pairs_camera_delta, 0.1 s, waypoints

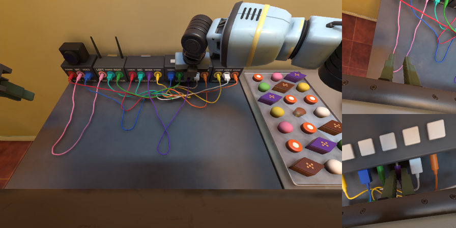R 70 -149 560, 0 26 97, 100 0 0, 11. L -356 -44 327, 0 24 97, 100 -1 0, 19. Base. Head 0 55. Camera 430, 0 -57 -82

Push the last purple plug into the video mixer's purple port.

R: position x=+1 y=-9 z=+6 rotation rx=+0.5 ry=-0.3 rz=+0.6 grip=-11 | L: position x=+1 y=-1 z=+1 rotation rx=-0.1 ry=+0.0 rz=+0.0 | base forward=+0 left=+0 turn_left=+0.0 | head pan=+0.0 tilt=-0.1
